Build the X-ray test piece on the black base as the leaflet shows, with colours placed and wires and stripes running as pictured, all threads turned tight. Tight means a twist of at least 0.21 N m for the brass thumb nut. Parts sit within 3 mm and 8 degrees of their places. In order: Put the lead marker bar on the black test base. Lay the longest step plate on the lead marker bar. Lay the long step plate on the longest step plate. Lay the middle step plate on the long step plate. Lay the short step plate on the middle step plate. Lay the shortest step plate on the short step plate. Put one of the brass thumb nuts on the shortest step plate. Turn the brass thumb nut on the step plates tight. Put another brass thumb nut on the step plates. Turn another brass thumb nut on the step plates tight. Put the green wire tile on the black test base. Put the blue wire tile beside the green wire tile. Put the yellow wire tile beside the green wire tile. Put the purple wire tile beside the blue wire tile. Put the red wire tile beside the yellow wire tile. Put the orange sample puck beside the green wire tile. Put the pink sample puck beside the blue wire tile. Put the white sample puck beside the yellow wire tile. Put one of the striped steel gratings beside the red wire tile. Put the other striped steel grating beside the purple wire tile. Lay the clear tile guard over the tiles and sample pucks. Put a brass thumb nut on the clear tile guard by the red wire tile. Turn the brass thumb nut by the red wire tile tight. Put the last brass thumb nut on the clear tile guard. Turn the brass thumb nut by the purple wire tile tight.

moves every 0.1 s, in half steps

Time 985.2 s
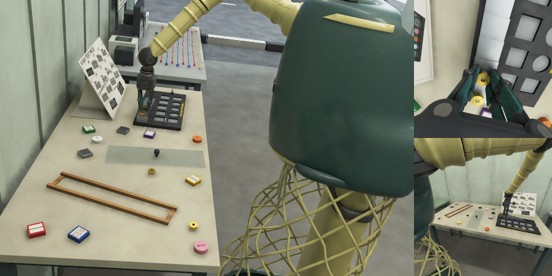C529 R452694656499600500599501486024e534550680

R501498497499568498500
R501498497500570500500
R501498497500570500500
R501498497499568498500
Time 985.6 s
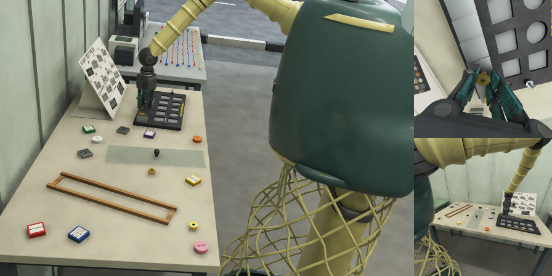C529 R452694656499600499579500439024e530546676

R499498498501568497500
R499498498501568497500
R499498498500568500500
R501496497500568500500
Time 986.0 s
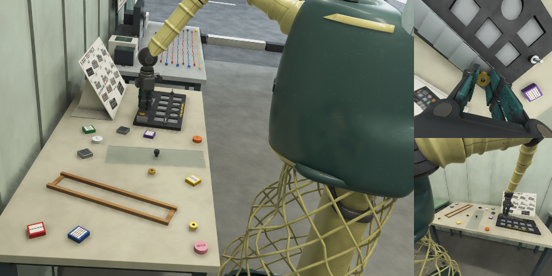C529 R452694656499600499545500410024e526541670

R499496498500570500500
R499496498500570500500
R499496498499568498500
R499496498499568498500
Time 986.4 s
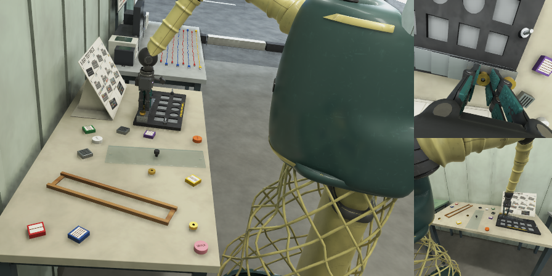C529 R452694656500600499487499401024e521537664

R499496498500568500500
R499496498500568500500
R499496498502568499500
R499496498502568499500
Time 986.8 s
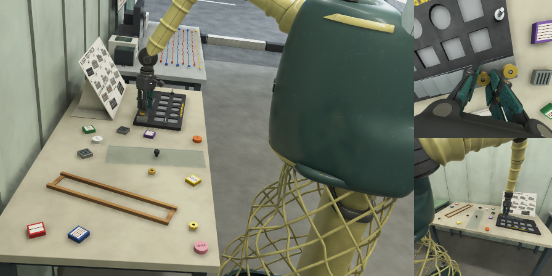C529 R453694656500600499440499420023e516533656

R499496498500568500500
R499496498500568500500
R499496498500568500500
R499496498500568500500
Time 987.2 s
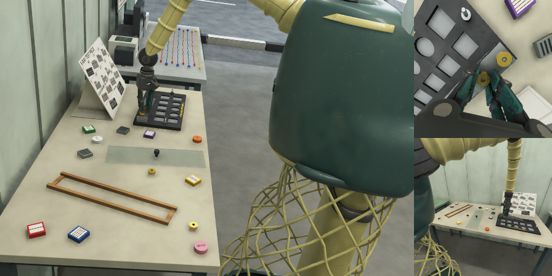C529 R453694656499600499408499460023e511531648

R499496498499570498500
R499496498499570498500
R499494498502568499500
R499494498502568499500
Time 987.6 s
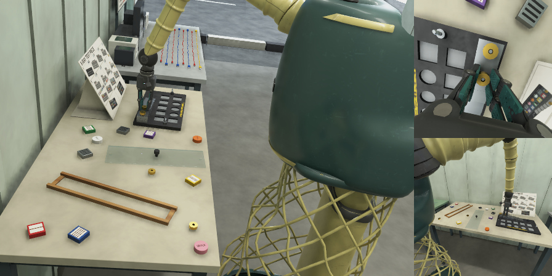C529 R453694656499600499400500505023e507530641

R499494498502568499500
R499494498500568500500
R499494498500568500500
R499494498500568500500
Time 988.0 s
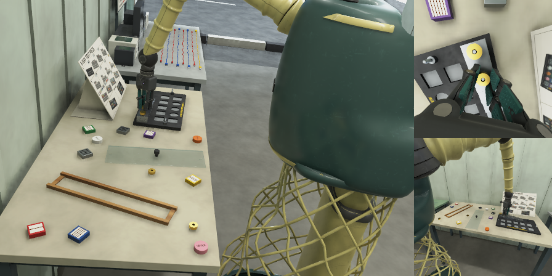C529 R453694656499600499416500554023e503529633

R499494498500568500500
R499494498502568499500
R499494498502568499500
R499494498500568500500
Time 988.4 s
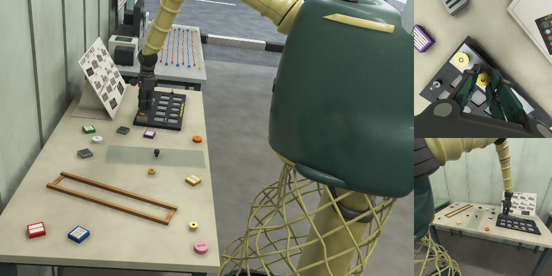C529 R453694656500600499459500591023e499530625

R499494498500564500500
R499494498500556500500
R499494498500534500500
hold
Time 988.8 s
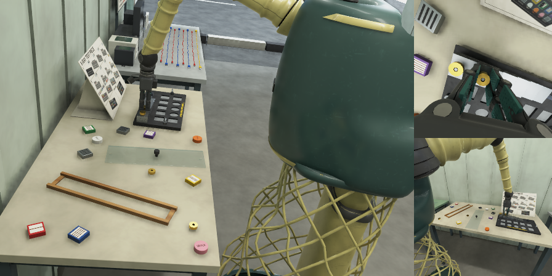C529 R453694656500600499492501600023e496531619

hold
R502498499500500500500
hold
hold
hold
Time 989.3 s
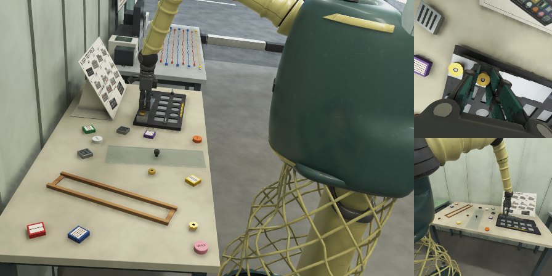C529 R453694656500600499492501600023e496531619

R501498497500498500510
R499498498500486500500
R499496498500470500500
R500496500500440500500
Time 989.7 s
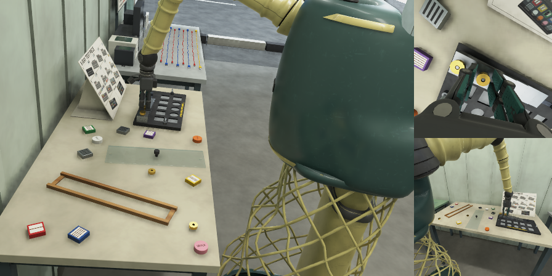C529 R452694656500600499476501597033e497530620

R500498500500412500500
R500500500500398500500
R500500500500396500500
R500500500500396500500e527500557
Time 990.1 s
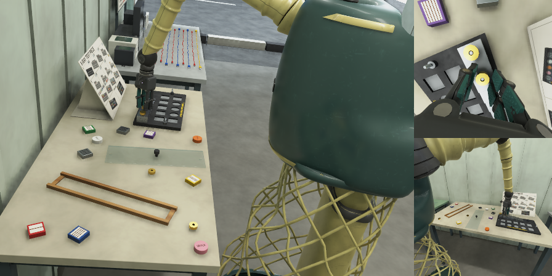C529 R452694656500600499416500554033e501529629

R501498497500396500500
R502498499499396503500
R502500499498396501500
R500500500500396500500
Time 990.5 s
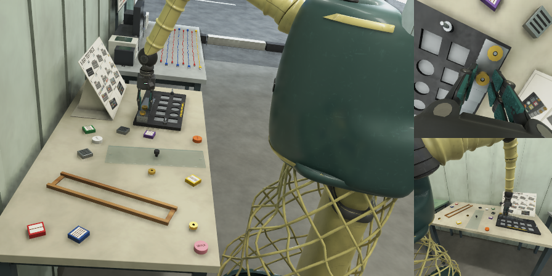C529 R452693656500600499402500478033e507530641

R499500498500396500500
R501500497500398500500e533512555
R502500499501398502500
R500498500499396503500
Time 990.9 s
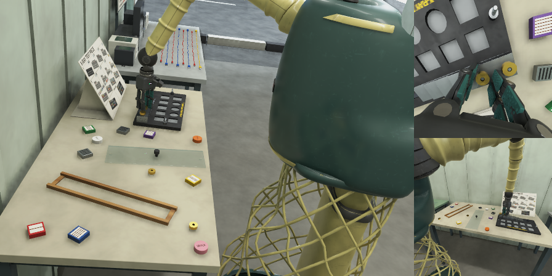C529 R452694656500600500438500421033e513532652

R501498497498396501500
R502500499500396500500
R502500499500396500500
R499500498500396500500e535528551
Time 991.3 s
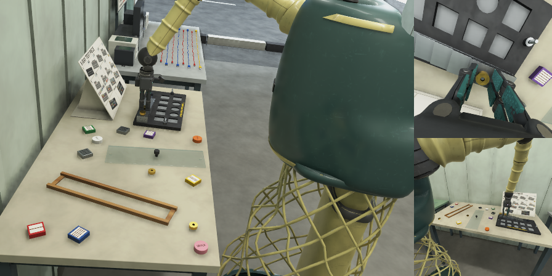C529 R452693656500600499522499403033e520536662

R500500500501396502500
R500500500499396503500
R501500497500396500500
R501498497500396500500e530530537
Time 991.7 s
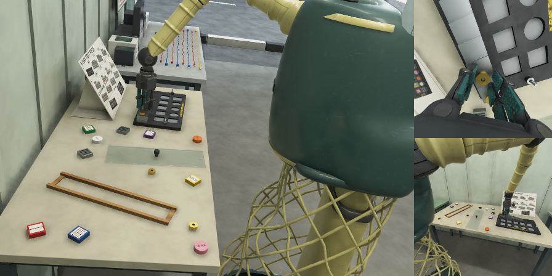C529 R452694656500600499579500439033e526542671

R501498497500396500500
R502500499498396501500
R500500500498394501500e524528527
R499500498499394503500e526528528
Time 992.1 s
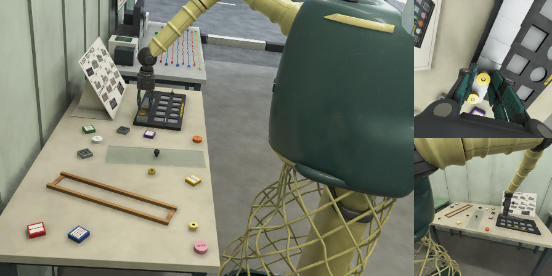C529 R452693656500600499597500523033e532548678

R502500499501396502500
R502500499501396502500e518522519
R499498498500396500500
R501498497500396500500e516522516
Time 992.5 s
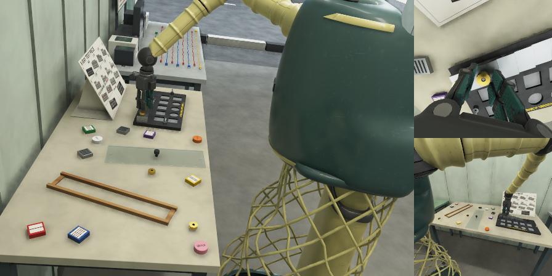C529 R452693656500600500560500580033e536553682

R502500499498398501500
R500500500498418501500
R499500498501446502500
R501500497501472502500
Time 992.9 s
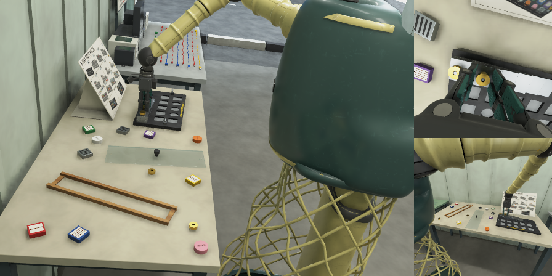C529 R452694656499600500502500600033e538556684

R501498497500490500500
hold
hold
R500500500500502500482
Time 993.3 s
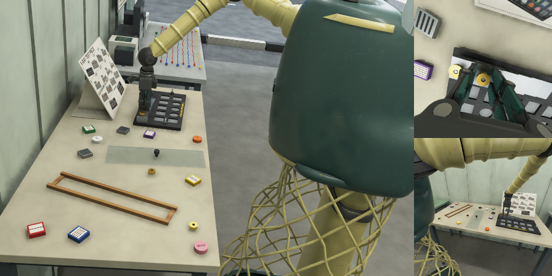C529 R452693656500600499500501600033e538556684

R500500500500512500500
R502500499500524500500
R502498499500538500500
R501498497500552500500
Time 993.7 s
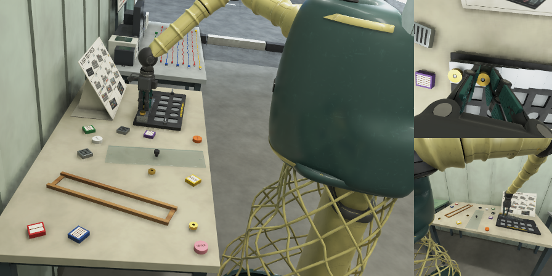C529 R452694656499600499522501598023e538555684

R501498497500562500492
R501498497499568498500
R501498497499570498500
R501498497500570500500
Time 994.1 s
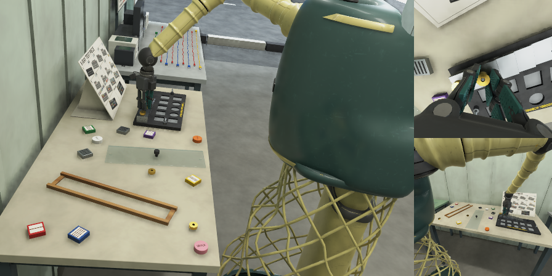C529 R452694656499600499567501574023e535552681

R501498497502572499500
R501498497499572498500
R501498497499570498500
R501498497502570499500
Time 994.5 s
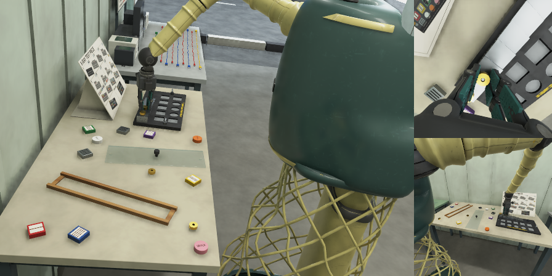C529 R452694656499600499595501530023e532547677

R501498497502572499500
R499498498501572497500
R499496498499570498500
R499496498500570500500
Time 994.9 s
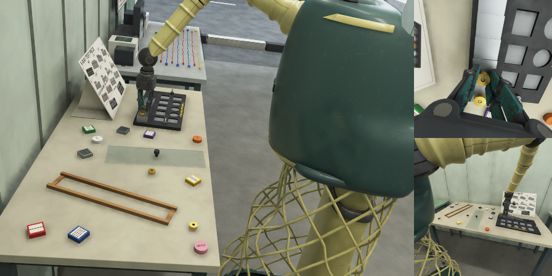C529 R452694656499600499597500477023e527543672

R499496498500572500500
R499496498502572499500
R499496498502570499500
R499496498499570498500
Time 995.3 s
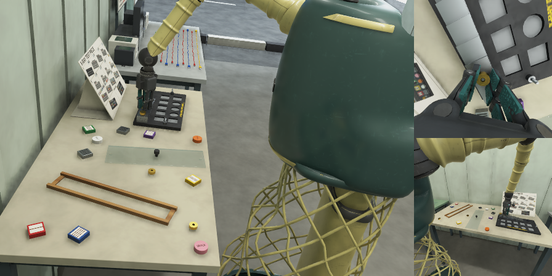C529 R453694656499600499572500430023e522538665

R499496498499570498500
R499496498500570500500
R499496498502572499500
R499496498502572499500
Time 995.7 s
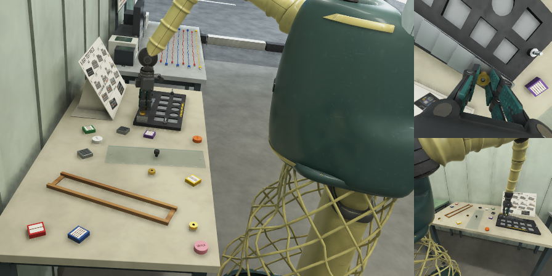C529 R453694656500600499526499403023e517534658

R499496498500570500500
R499496498500570500500
R499496498500570500500
R499496498499570498500
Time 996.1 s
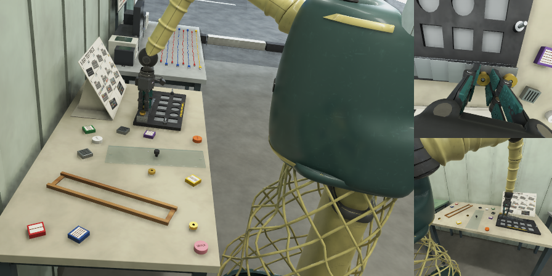C529 R453694656499600499473499404023e512532650

R499496498499570498500
R499496498500572500500
R499496498502572499500
R499494498502570499500
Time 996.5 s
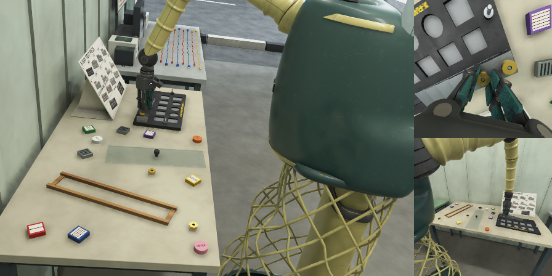C529 R453694656500600499427499431023e507530642

R499494498500570500500
R499494498500570500500
R499494498500570500500
R499494498502570499500
